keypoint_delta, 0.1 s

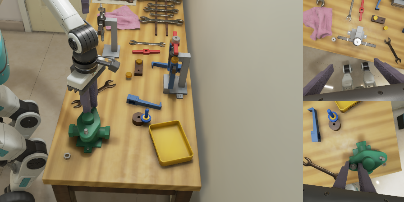R -139 762 674, 0 100 -1, -41 0 -91, 27. L -216 626 1076, 0 100 0, 37 0 -93, 128. Base. Camera 863, 5 73 68, 100 -7 0

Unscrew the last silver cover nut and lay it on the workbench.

R500500500502500500498500501 L500500500
